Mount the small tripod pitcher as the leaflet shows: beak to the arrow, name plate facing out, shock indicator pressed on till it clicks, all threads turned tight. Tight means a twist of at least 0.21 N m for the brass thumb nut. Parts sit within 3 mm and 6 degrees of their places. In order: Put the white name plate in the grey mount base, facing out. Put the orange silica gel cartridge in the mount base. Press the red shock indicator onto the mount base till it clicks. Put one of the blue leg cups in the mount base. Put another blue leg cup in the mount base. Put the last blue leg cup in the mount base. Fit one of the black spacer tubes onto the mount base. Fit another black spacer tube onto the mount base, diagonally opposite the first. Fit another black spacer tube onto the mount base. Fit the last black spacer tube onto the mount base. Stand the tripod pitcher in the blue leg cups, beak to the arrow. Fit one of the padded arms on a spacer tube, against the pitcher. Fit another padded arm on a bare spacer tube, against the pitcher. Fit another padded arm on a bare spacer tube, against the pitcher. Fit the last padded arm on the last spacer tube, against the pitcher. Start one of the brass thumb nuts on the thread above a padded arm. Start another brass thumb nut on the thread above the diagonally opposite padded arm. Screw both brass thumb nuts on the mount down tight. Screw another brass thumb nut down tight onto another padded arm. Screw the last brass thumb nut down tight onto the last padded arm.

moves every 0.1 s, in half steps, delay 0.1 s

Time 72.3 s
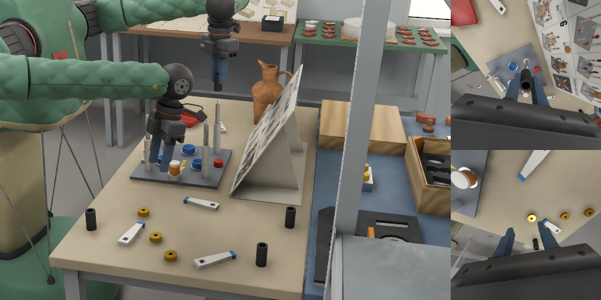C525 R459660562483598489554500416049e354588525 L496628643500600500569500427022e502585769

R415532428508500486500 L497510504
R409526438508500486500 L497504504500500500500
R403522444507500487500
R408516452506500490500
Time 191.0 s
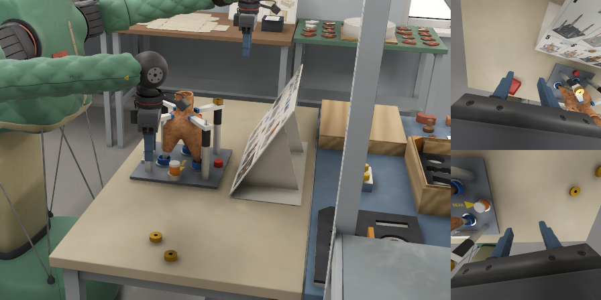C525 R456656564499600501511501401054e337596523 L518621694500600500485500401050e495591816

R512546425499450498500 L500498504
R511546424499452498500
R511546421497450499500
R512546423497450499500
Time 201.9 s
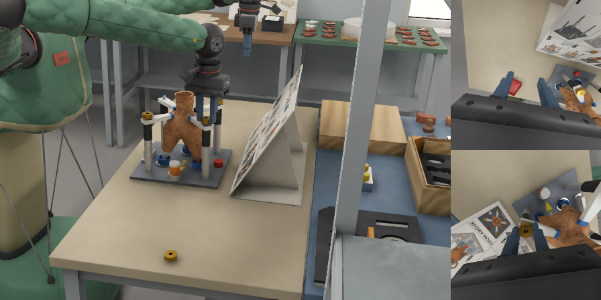C525 R489643602500600500413500549027e380556544 L518621695500600500485500401050e495591816

hold
R499498503500496500500
R498498501500470500500
R496496502500440500500e515542485
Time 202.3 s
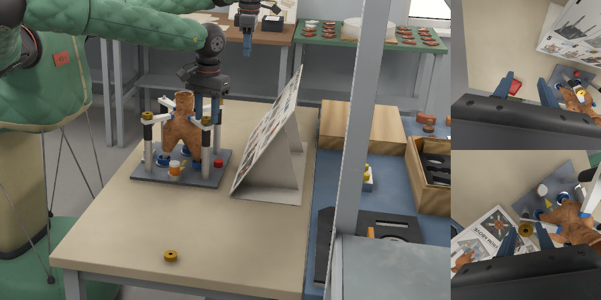C525 R489643602500600500416500555039e380556544 L518621695500600500485500401050e495591816

R496496502500416500500e515562478
R498498501500408500500
R498498501500400500500e516538491
R499496503500392500500
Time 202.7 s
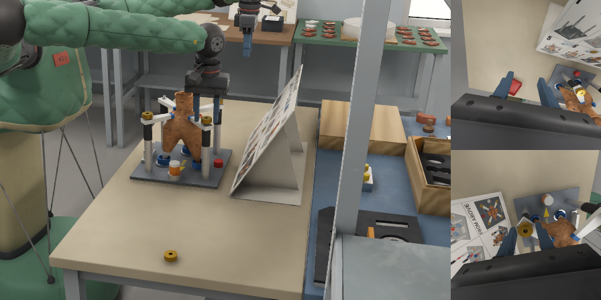C525 R489643602500600500400500504039e380565540 L518621695500600500485500401050e495591816

R499496503500388500500e516526496
R499496503500386500500
R498496501500386500500e514524497
R498498501500386500500
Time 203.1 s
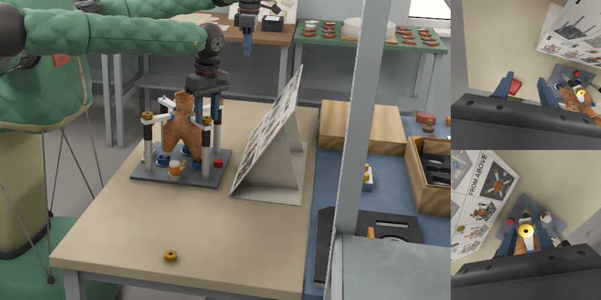C525 R489642602500600500428500431039e381570538 L518621695500600500485500401050e495591816

R499498503500386500500e515522499
R497498504500386500500
R497496504500386500500e515520499
R498498501500386500500
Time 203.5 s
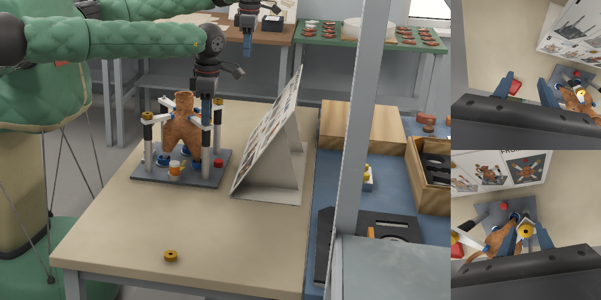C525 R489643602500600500502500400039e381574537 L518621695500600500485500401050e495591816

R498496501500386500500e513518500
R498498501500388500500
R499494503499388498500e514518501
R499498503499386498500
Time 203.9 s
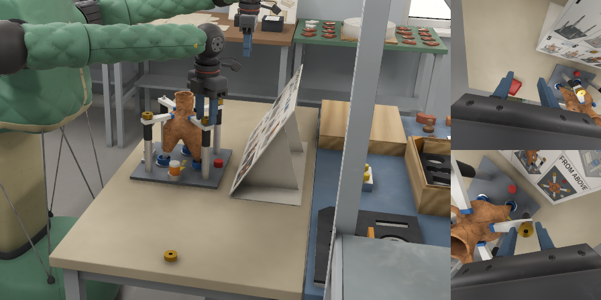C525 R489643602500600500575500434039e381578536 L518621695500600500485500401050e495591816

R497498504500388500500e517518502
R496498502498388501500
R499496503500386500500e514516501
R499498503500386500500
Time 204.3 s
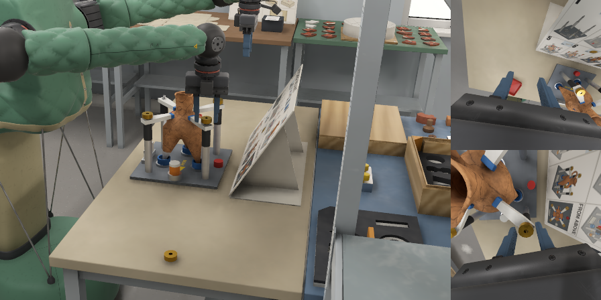C525 R489643602500600500599500510039e382581535 L518621695500600500485500401050e495591816

R499496503499388498500e512516500
R499496503499386498500
R496496502500388500500e515516503
R496498502500386500500
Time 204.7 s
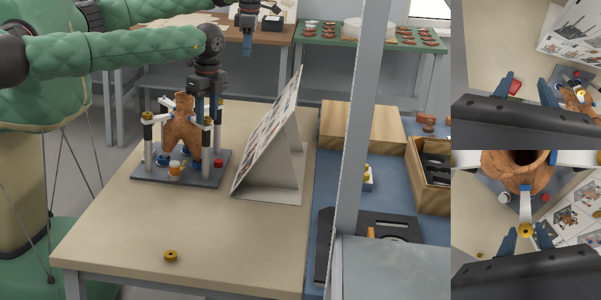C525 R489643602500600500551500586039e382585534 L518621695500600500485500401050e495591816

R499496503500400500500e515514503
R499498503500414500461
R499496503500444500500
hold
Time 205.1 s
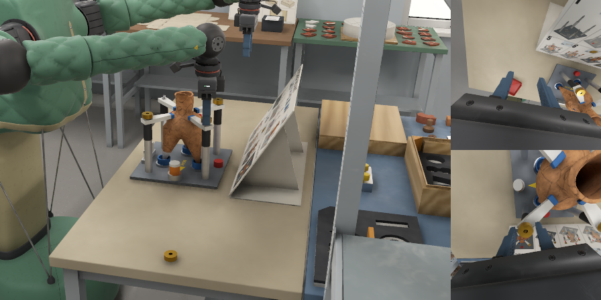C525 R489643602500600500491500600039e382587534 L518621695500600500485500401050e495591816

hold
R499496503500500500500
hold
hold
R499496503500532500500e509496504
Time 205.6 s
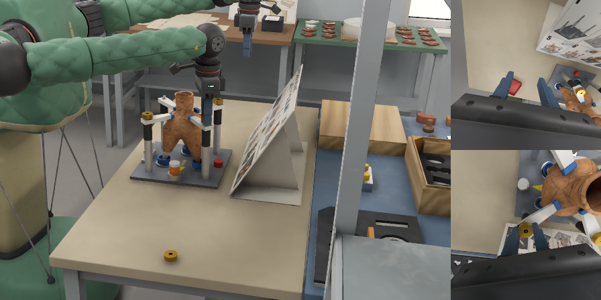C525 R489643602500600500480500598027e382588534 L518621694500600500485500401050e495591816

R499496503500568500500
R499496503500592500500e510492506
R499496503500604500500
R499496503500612500500e511488508
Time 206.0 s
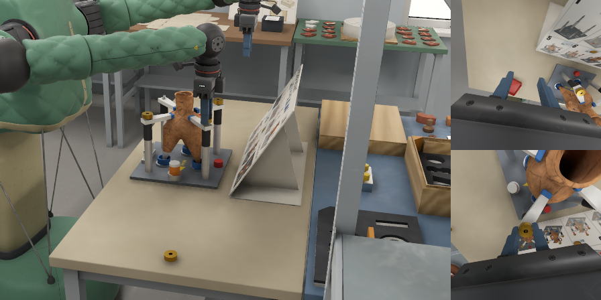C525 R489643602500600500529500596027e382586534 L518621695500600500485500401050e495591816

R499496503500616500500
R499496503500614500500e511488508
R499496503500614500500
R499496503498614501500e511484508
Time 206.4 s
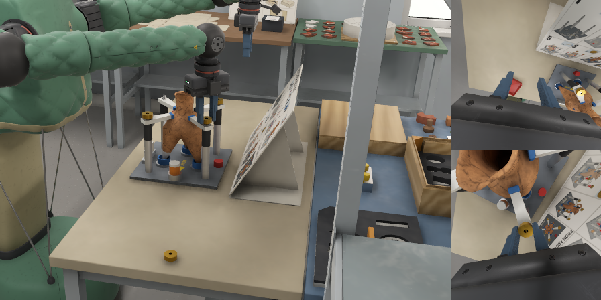C525 R489643602500600500594500533027e382582535 L518621695500600500485500401050e495591816

R499496503500614500500
R499496503500612500500e512484509
R499496503500614500500
R499496503500612500500e515488510
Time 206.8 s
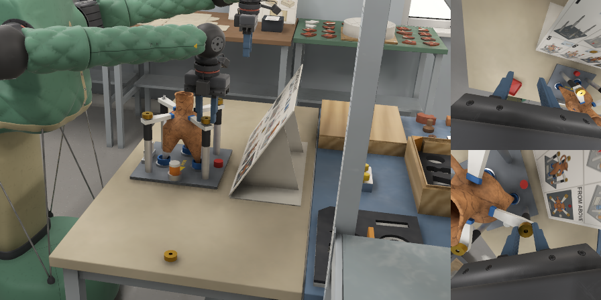C525 R489643602500600500593500462027e381580535 L518621694500600500485500401050e495591816

R499496503500612500500
R499496503500616500500e512486509
R497496504500614500500
R497496504500614500500e512484509
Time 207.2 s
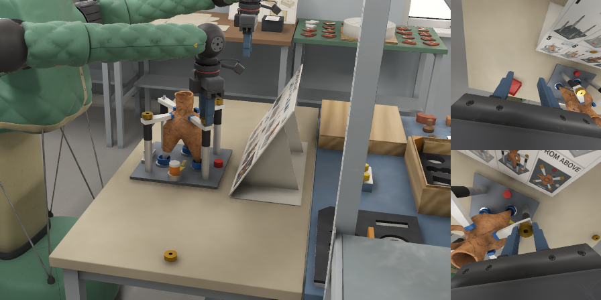C525 R489643602500600500534500406027e381576536 L518621694500600500485500401050e495591816

R497496504500612500500
R497496504500614500500e513482511
R499496503500614500500
R499496503500614500500e511480512
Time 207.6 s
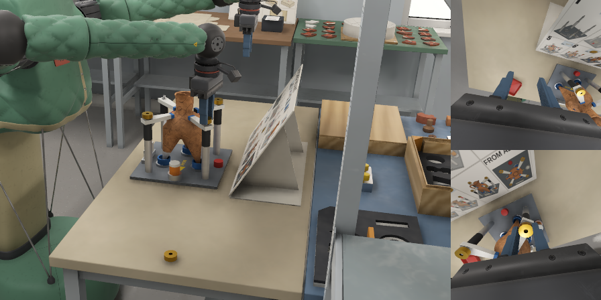C525 R489643602500600500454500411027e381572537 L518621694500600500485500401050e495591816

R499496503502612499500
R499496503500612500500e511480512
R497496504500614500500
R499496503500612500500e512480514
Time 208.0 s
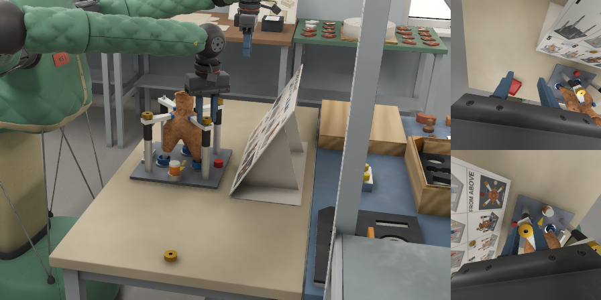C525 R489643602500600500404500473027e381568539 L518621695500600500485500401050e495591816

R499496503500612500500
R499496503500596500500e512480514
R499496503500574500512
R499496503500542500500
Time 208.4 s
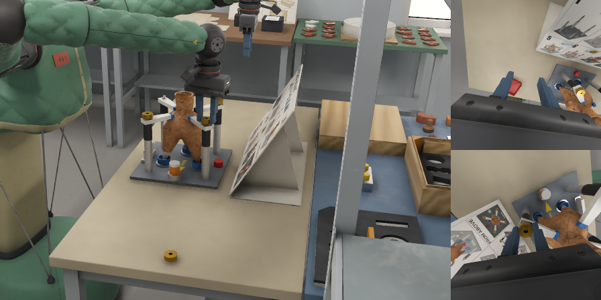C525 R489643602500600500411500545027e380563541 L518621695500600500485500401050e495591816

hold
R499496503500502500500
R496498502499496498500
R496498502499468498500
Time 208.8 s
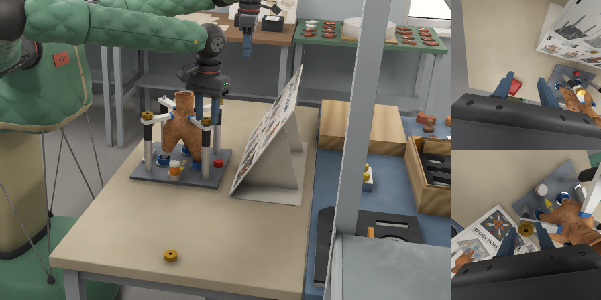C525 R489643602500600500417500555039e380562542 L518621695500600500485500401050e495591816

R496496502500436500500e514518497
R498496501501410502500
R499496503500396500500e516526496
R498500501500388500500
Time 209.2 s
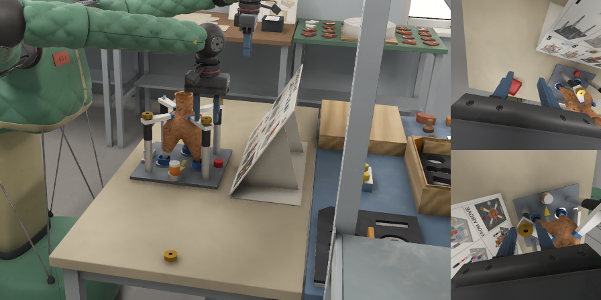C525 R489643602500600500400500508039e380564540 L518621695500600500485500401050e495591816

R498496501500386500500e516526496
R499496503500386500500
R497496504500386500500e517524498
R498498501500386500500
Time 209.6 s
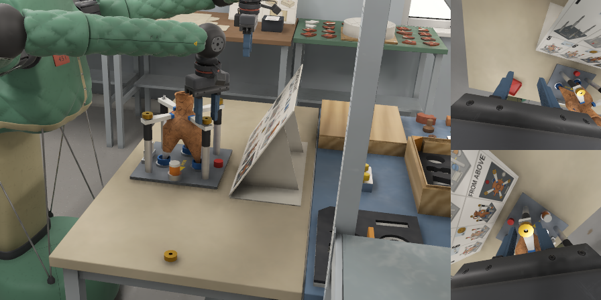C525 R489643602500600500427500432039e381569538 L518621695500600500485500401050e495591816

R499496503500388500500e515522499
R499498503500388500500
R497496504500386500500e516520500
R498498501500388500500
